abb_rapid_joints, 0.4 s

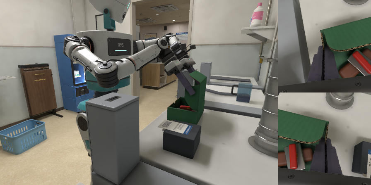R joints 68 15 -65 100 -144 94 59, 578 -10 1020, 61 10 -79, 16 -99 0, 2. L joints 108 48 -112 115 -120 62 74, 569 191 1022, 62 -5 -78, -8 -100 0, 2. Torso joints 401. Base. Camera 763 -724 1206, -54 80 -26, 83 56 -1
T_ROB_R: MoveAbsJ [68.2,15.0,-64.7,99.6,-143.7,93.8,59.4], vmax, fine, tool0;
T_ROB_R: g_MoveTo 2.0;
T_ROB_L: MoveAbsJ [108.2,47.8,-112.1,115.1,-120.1,61.5,73.5], vmax, fine, tool0;
T_ROB_L: g_MoveTo 2.0;
Set_torso [401.0];
Set_base [0.0,0.0,0.0];

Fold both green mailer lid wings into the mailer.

T_ROB_R: MoveAbsJ [74.9,10.9,-73.1,95.0,-142.1,96.9,74.7], vmax, fine, tool0;
T_ROB_R: g_MoveTo 14.0;
T_ROB_L: MoveAbsJ [107.5,40.6,-111.0,112.8,-120.4,70.7,87.2], vmax, fine, tool0;
T_ROB_L: g_MoveTo 14.0;
Set_base [-0.1,0.0,0.0];
